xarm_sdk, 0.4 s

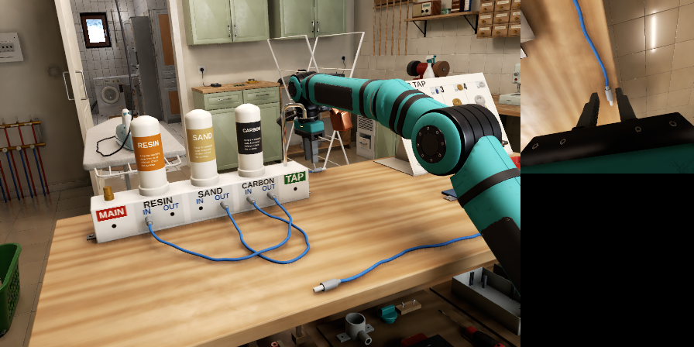R 993 276 54, 2 -7 -100, 96 28 0, 30. Base. Camera -196 543 398, 95 -8 -30, -10 -99 -6
arm.set_servo_cartesian([993.5, 276.1, 53.7, -179.8, 4.0, 106.5])
arm.set_gripper_position(233)
base.move(0.0, 0.0, 0.0)

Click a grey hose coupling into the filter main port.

arm.set_servo_cartesian([997.2, 262.0, 26.4, -180.0, 7.7, 106.4])
